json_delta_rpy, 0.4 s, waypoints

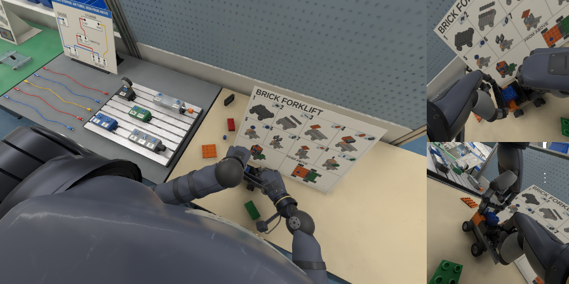R 347 -45 846, 34 34 -88, 62 62 48, 0, tips 21 44 80, 18 49 125, 6 44 75, -10 40 66, -22 39 59. L 347 29 891, 1 0 -100, -100 2 -1, 37, tips 15 -12 124, 15 -84 125, 6 -45 64, -10 -43 56, -22 -42 51. Base. Head 25 62. Camera 106 27 1494, 43 20 -88, 42 -91 0

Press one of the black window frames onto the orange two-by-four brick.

{"right": {"position": {"x": 0.7, "y": -0.8, "z": -7.7}, "rotation": {"roll": -0.6, "pitch": 0.4, "yaw": 0.1}, "thumb": {"thumb_x": 0.4, "thumb_y": 0.0, "thumb_z": -0.5}, "index": {"index_x": -1.0, "index_y": -0.3, "index_z": -0.1}, "middle": {"middle_x": 0.0, "middle_y": 0.0, "middle_z": -0.1}, "ring": {"ring_x": 0.0, "ring_y": 0.0, "ring_z": -0.1}, "little": {"little_x": 0.4, "little_y": 0.1, "little_z": 0.3}}, "left": {"position": {"x": 0.6, "y": 0.0, "z": -13.4}, "rotation": {"roll": -0.1, "pitch": 0.8, "yaw": 0.0}, "grip": 0.24, "thumb": {"thumb_x": 3.1, "thumb_y": -32.0, "thumb_z": -7.0}, "index": {"index_x": 3.4, "index_y": 32.8, "index_z": -5.8}, "middle": {"middle_x": 0.0, "middle_y": 0.0, "middle_z": -1.0}, "ring": {"ring_x": -0.3, "ring_y": 0.0, "ring_z": -1.0}, "little": {"little_x": 0.4, "little_y": 0.0, "little_z": 0.0}}, "base": {"forward": 0.1, "left": 0.0, "turn_left": -0.1}, "head": {"pan": -0.1, "tilt": 0.0}}
